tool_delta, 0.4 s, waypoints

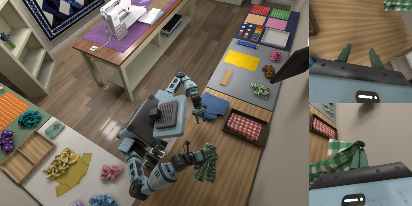R 246 975 326, 92 19 34, 27 -94 -21, 2. L 303 1369 722, 20 65 -73, -89 -19 -42, 55. Base. Camera 1576, -6 82 56, 100 8 0

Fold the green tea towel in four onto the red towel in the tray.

R541568515491496471499 L500500500 B500500500
